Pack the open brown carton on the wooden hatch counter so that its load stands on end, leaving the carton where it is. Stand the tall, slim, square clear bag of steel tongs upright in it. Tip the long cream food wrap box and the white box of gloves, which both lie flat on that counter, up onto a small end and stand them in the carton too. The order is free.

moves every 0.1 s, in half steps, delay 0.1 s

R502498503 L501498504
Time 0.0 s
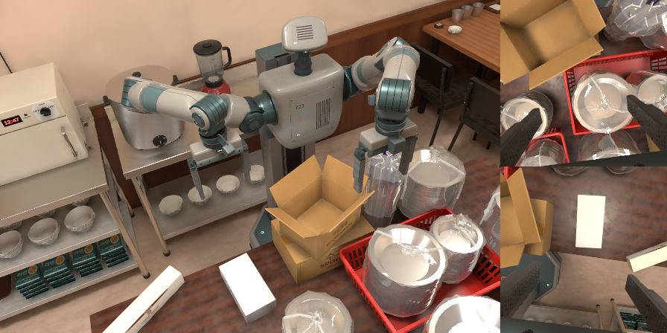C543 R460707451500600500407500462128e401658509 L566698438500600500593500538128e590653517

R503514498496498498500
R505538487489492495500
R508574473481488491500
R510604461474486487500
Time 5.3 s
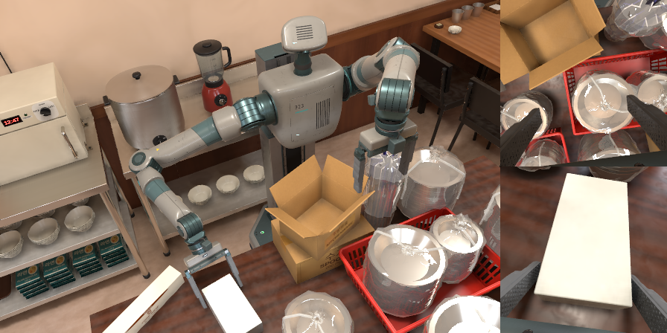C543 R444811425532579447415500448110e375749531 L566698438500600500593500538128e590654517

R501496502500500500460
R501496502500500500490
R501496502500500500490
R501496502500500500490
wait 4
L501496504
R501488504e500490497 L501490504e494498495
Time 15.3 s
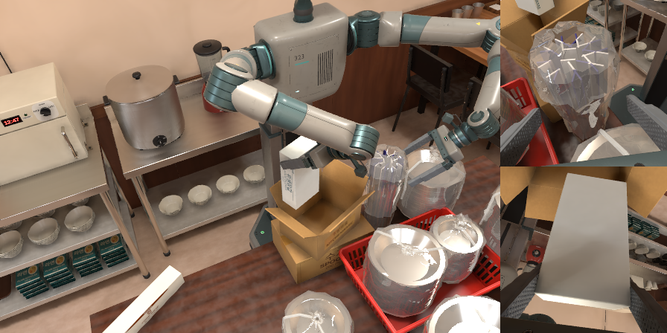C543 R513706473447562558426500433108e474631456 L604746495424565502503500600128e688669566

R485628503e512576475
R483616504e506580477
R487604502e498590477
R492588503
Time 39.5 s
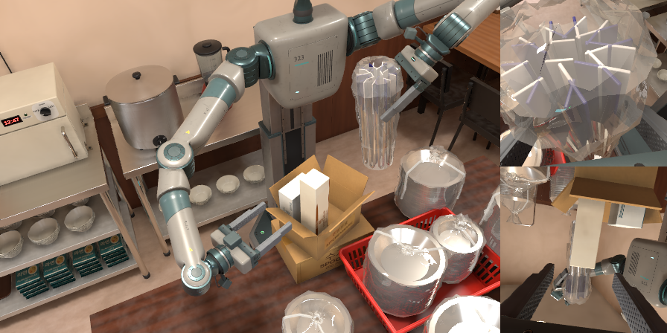C543 R496709425574502567433500574088e428685461 L570675491434575491485499599114e673620562

L386454431498520514500e443544367
L392472434497522517500e446572364
L405486442497522517500
L428492457499520516500
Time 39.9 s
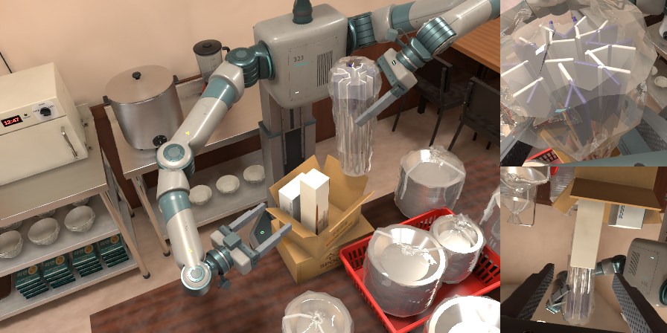C543 R496709425574502567433500574088e428685461 L551669479429571498496499600114e662623542

L450496471498516511500e467560428
L474494487499508508500
hold
hold
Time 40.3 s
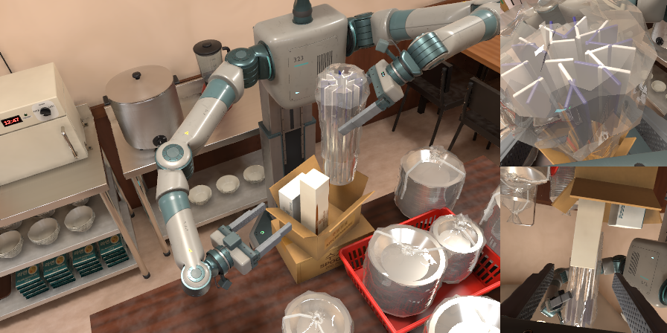C543 R496709425574502567433500574088e427685461 L542670474426567504505500600114e656633529

hold
hold
L501490504
L501490504500500503500
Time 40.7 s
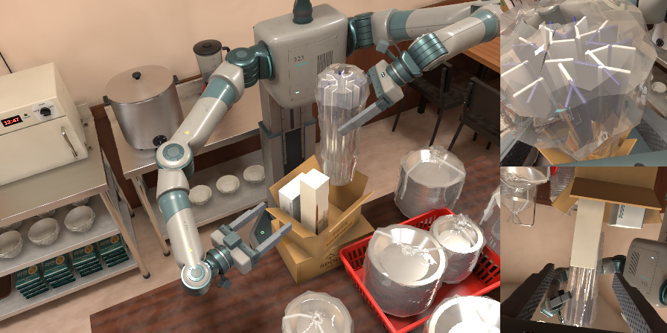C543 R496709425574502567433500574088e428685461 L542670474426567504505500600114e656633529

hold
L502490506
L503490508
hold
hold
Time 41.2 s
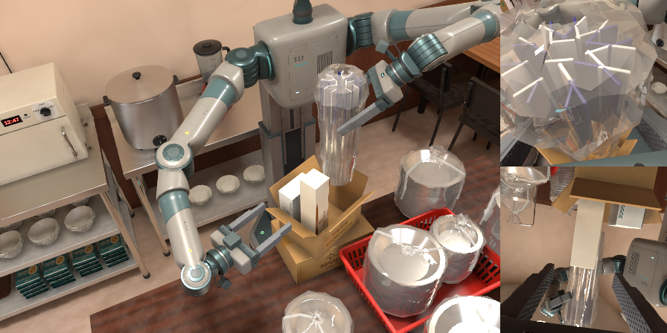C543 R496709425574502567433500574088e428685461 L542670474425566504505500600114e656633529

hold
L498498511498502504500
L497514517
L497552517499502506500
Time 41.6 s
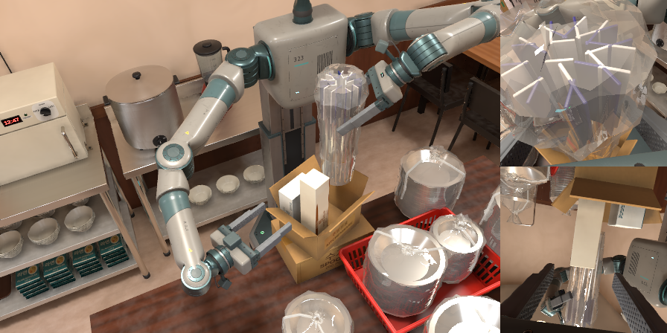C543 R496709425574502567433500574088e428685461 L541670474425566504505500600114e656633529

L502590513
L503620508e512570482
L505634507501500502500
L503634508
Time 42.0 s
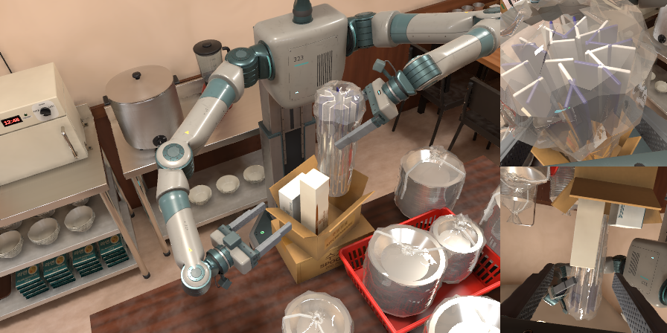C543 R496709425574502567433500575088e428685461 L541689475424565503505501600114e659644527

L504628509
L505616514
L505604514
L506590513e496556488
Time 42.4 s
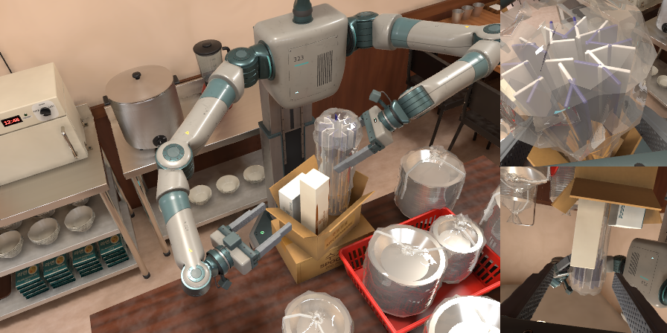C543 R496709425574502567433500574088e428685461 L541711476424565503505501600114e660656525

L504580509e499552491
L505564507
L503554508
L503538505
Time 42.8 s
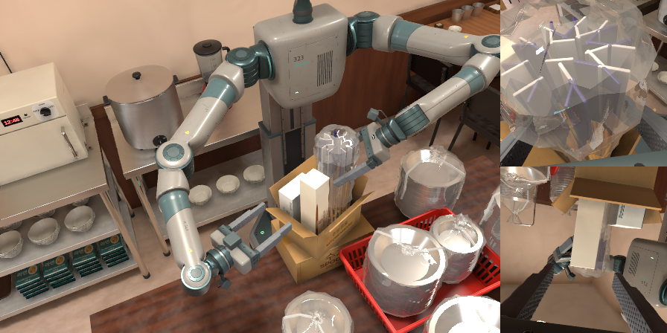C543 R496709425574502567433500574088e428685461 L541723477424565504505501600114e660661524

L502526506
L503510505
hold
hold
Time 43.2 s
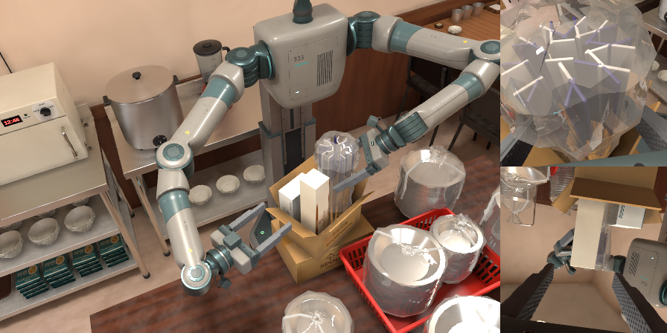C543 R496709425574502567433500574088e428684461 L542728477424565504505500600114e660666524

hold
L502492503500500503500
hold
hold
hold
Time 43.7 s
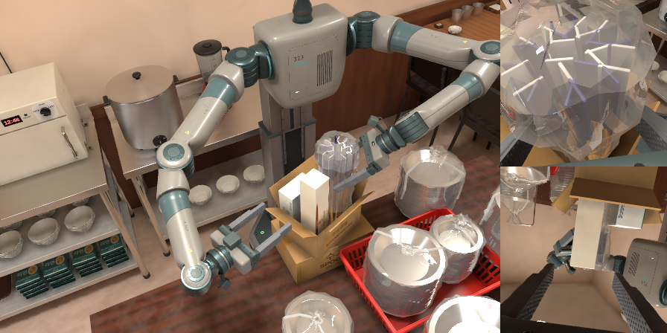C543 R496709425574502567433500574088e428685461 L542728477424565504505500600114e661666524

L503490505
hold
hold
hold
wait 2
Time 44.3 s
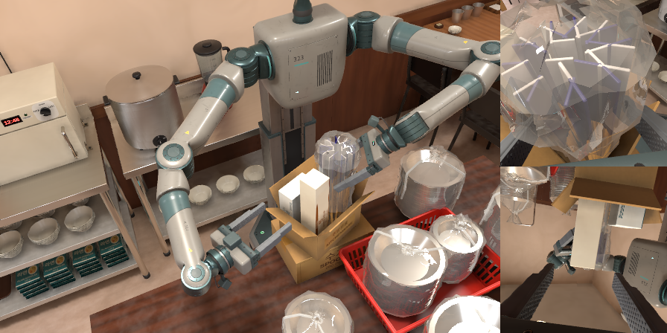C543 R496709425574502567433500574088e428685461 L542728477424564504505500600114e661666524

hold
hold
hold
L501498504500500500514
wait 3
L510498503
